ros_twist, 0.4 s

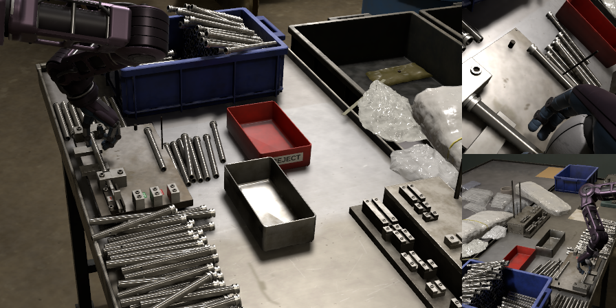R 309 26 70, -26 1 -97, 97 -1 -26, 21, tips 13 23 104, 20 58 105, 5 57 105, -8 34 55, -18 33 50. Camera 95 -1388 906, 30 80 -52, 94 -34 2

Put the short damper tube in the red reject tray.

twist: {linear: {x: 0.000, y: 0.000, z: -0.036}, angular: {x: 0.00, y: 0.00, z: 0.00}}
gripper: {position: 0.023}
thumb: {thumb_x: 0.000, thumb_y: -0.018, thumb_z: 0.005}
index: {index_x: 0.002, index_y: 0.005, index_z: 0.003}
middle: {middle_x: 0.002, middle_y: 0.006, middle_z: 0.002}
ring: {ring_x: 0.000, ring_y: 0.000, ring_z: 0.005}
little: {little_x: 0.000, little_y: 0.000, little_z: 0.003}
